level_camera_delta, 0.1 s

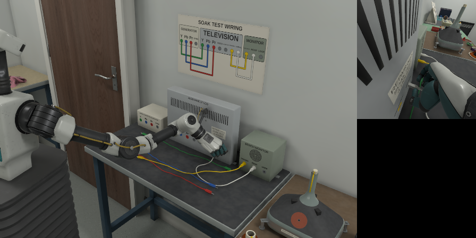R 192 857 1374, 33 88 35, 74 -1 -68, 11, tips 17 29 106, 17 65 108, 7 44 73, -10 41 63, -22 40 58. Base. Camera 1703, 0 44 90, 100 0 0

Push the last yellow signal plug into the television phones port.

R484481485500499500499i500500500m500500501r500500501l500500501 B500500500
